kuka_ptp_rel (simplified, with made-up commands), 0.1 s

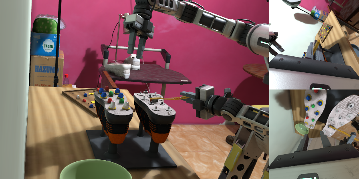R joints 104 16 -94 55 -66 72 -86, 605 -31 1136, 18 43 -88, -79 -47 -39, 40. L joints 23 44 -54 118 -95 12 -121, 404 -7 993, 42 -90 -9, -21 1 -98, 8. Torso joints 460. Base. Camera 920 1096 1350, -27 -92 -28, -96 24 12

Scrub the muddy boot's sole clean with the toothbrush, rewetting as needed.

L: PTP_REL {A1 -2.76, A2 -0.08, A3 1.37, A4 1.82, A5 -4.06, A6 0.59, A7 2.47}
L: GRIP(0.1)
